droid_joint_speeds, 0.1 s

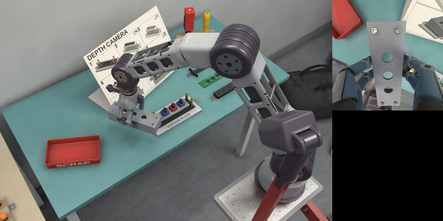R joints -31 30 96 0 53 90, 800 296 118, 1 0 -100, 52 -85 0, 51, tips 18 -33 146, 18 34 146, -18 34 146, -18 -33 146. Torso joints 333. Camera 92 653 1150, 50 -36 -79, -59 -81 0

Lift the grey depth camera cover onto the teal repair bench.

[-0.10, 0.28, 0.06, -0.04, -0.41, 0.34, 0.71, 0.000, 0.000, 0.000, 0.000, 0.000, 0.000, 0.000, 0.000, 0.000, 0.000, 0.000, 0.000, 0.000]
